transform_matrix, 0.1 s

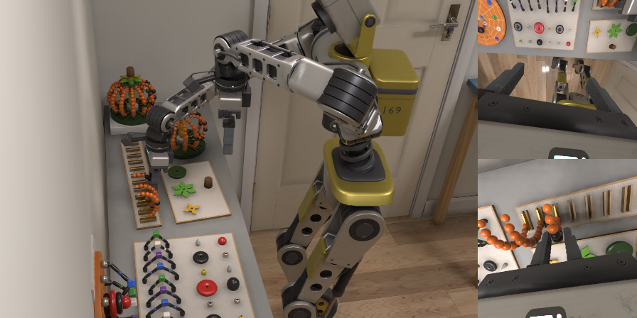R 532 9 79, 12 11 -99, 24 -97 -8, 23. L 336 225 408, 0 0 -100, 0 -100 0, 110. Base. Camera 373 1330 1160, -5 -80 -60, -100 2 5
right matrix: 0.963 0.242 0.121 0.532 0.230 -0.967 0.108 0.009 0.143 -0.076 -0.987 0.079; gripper: 0.023
left matrix: 1.000 0.002 0.001 0.336 0.002 -1.000 0.000 0.225 0.001 0.000 -1.000 0.408; gripper: 0.110
base: 0.000 0.000 0.000

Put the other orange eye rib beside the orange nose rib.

right matrix: 0.965 0.234 0.122 0.532 0.222 -0.969 0.107 0.008 0.143 -0.076 -0.987 0.079; gripper: 0.000
